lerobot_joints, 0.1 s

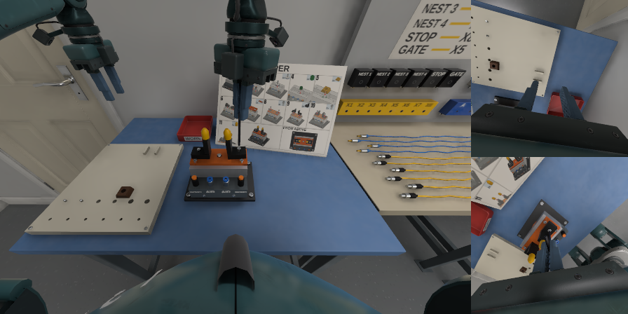R joints 136 11 -116 82 -40 84 97, 430 -12 1081, -5 4 -100, -63 -78 0, 4. L joints 117 34 -110 46 109 -103 -80, 581 359 1068, 0 0 -100, 100 1 0, 43. Torso joints 313. Base. Head 0 43. Camera 112 0 1246, 73 0 -68, 0 -100 0
{"right_j1.pos": 135.7, "right_j2.pos": 10.7, "right_j3.pos": -116.1, "right_j4.pos": 82.3, "right_j5.pos": -40.0, "right_j6.pos": 84.3, "right_j7.pos": 97.0, "right_grip.pos": 4, "left_j1.pos": 117.3, "left_j2.pos": 34.2, "left_j3.pos": -110.1, "left_j4.pos": 45.6, "left_j5.pos": 108.6, "left_j6.pos": -102.6, "left_j7.pos": -80.3, "left_grip.pos": 39, "t1.pos": 312.5, "forward.pos": 0.0, "left.pos": 0.0, "turn_left.pos": 0.0, "pan.pos": 0.1, "tilt.pos": 43.0}

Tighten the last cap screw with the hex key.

{"right_j1.pos": 131.3, "right_j2.pos": 10.8, "right_j3.pos": -110.3, "right_j4.pos": 80.3, "right_j5.pos": -45.0, "right_j6.pos": 89.1, "right_j7.pos": 72.5, "right_grip.pos": 0, "left_j1.pos": 117.3, "left_j2.pos": 34.3, "left_j3.pos": -110.1, "left_j4.pos": 45.6, "left_j5.pos": 108.6, "left_j6.pos": -102.6, "left_j7.pos": -80.3, "left_grip.pos": 39, "t1.pos": 312.5, "forward.pos": -0.1, "left.pos": 0.0, "turn_left.pos": 0.0, "pan.pos": 0.1, "tilt.pos": 43.0}
